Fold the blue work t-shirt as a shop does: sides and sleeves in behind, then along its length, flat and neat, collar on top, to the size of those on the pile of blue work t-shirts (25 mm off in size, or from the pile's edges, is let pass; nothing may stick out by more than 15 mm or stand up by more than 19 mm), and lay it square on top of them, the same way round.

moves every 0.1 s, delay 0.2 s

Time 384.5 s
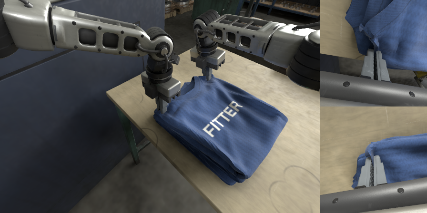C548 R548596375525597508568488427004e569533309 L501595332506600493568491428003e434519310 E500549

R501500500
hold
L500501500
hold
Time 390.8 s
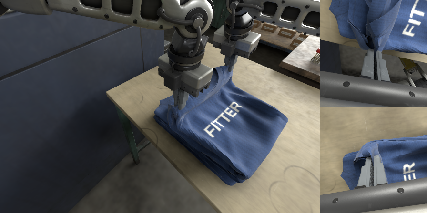C548 R559575362521597513568495427003e593522299 L513574319502600499568498427003e443504307 E500549

R501500499 L501500499
R500500500
hold
hold
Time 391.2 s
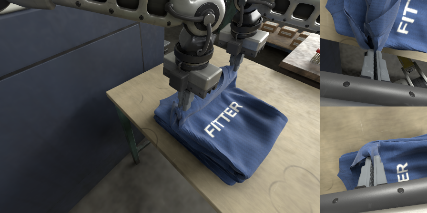C548 R561573360521597513568495427003e596522297 L515573317501600499568498427003e445503306 E500549

L500500500
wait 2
R498502503 L498502502
R495506506 L495505506
R492509508 L492509509500500499500
R491510510500500499500 L491511510
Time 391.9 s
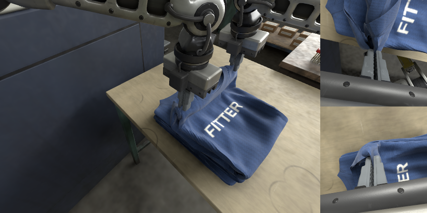C548 R561574360521597513568495427003e595522298 L514573317501600499568498427003e444503306 E500549

R490512511499500499500 L490512510499500500500
R489514512 L490513512499500500500
R489515512500500499500 L489515513499500499500
R489516512499500499500 L489516512
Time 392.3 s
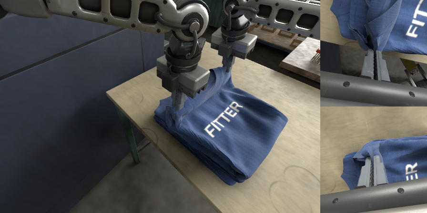C548 R557578365522597512568494427003e590524301 L511577321502600498568497427003e441506307 E500549

R489516512499500499500 L489516512499500499500
R489517512499500499500 L489517512498500499500
R490517511499500499500 L490517511498500498500
R491517509498500498500 L491516509499500498500
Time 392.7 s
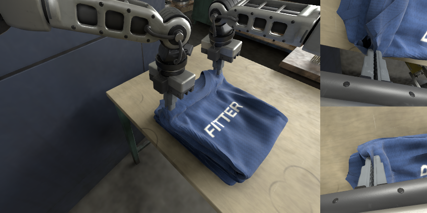C548 R552585370523597510568491427003e581527305 L506584327503600496568495427003e438511308 E500549

R493514507 L493514508499500499500
R495511506 L494512506
R497509505 L496509504
R497506503500500500510 L498506503500500500510
